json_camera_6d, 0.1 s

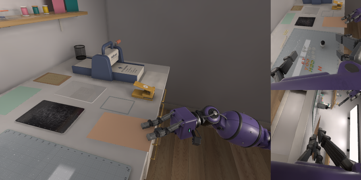R 47 146 521, -95 18 -26, -2 -86 -51, 0. L -207 152 152, -7 18 98, 99 -6 9, 128. Camera 433, 3 -85 -53
{"right": {"position": [0.047, 0.146, 0.521], "rotation": [0.313, 0.481, -0.819, -0.019, -0.859, -0.511], "gripper": 0.000}, "left": {"position": [-0.207, 0.152, 0.152], "rotation": [-0.077, -0.981, 0.176, 0.994, -0.062, 0.087], "gripper": 0.128}}

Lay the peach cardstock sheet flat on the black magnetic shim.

{"right": {"position": [0.006, 0.120, 0.522], "rotation": [0.300, 0.436, -0.848, -0.112, -0.867, -0.486], "gripper": 0.000}, "left": {"position": [-0.208, 0.152, 0.153], "rotation": [-0.077, -0.981, 0.176, 0.994, -0.063, 0.086], "gripper": 0.128}}
